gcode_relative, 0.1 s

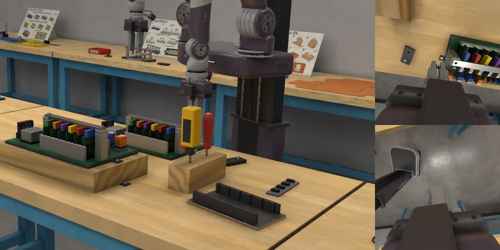R 153 -479 1130, 0 0 -100, 34 -94 0, 34. L 311 217 992, 0 2 -100, 34 -94 -1, 9. Base. Camera 1322 1680 1415, -54 -81 -24, -83 55 4

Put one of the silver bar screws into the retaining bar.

T2 G91 G1 X7.1 Y-12.1 Z1.8 A0.0 B0.0 C0.0 S0.1
